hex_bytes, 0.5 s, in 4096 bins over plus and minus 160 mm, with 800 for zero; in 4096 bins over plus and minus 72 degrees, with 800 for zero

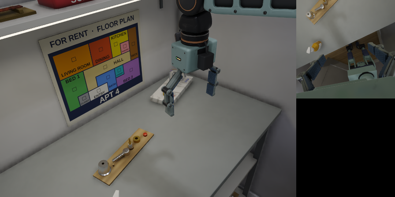R 96 389 523, 0 100 0, 83 0 55, 138. Base. Camera 757, -4 57 82, 100 6 0

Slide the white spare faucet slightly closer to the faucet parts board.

8008008008008008000009D249B854
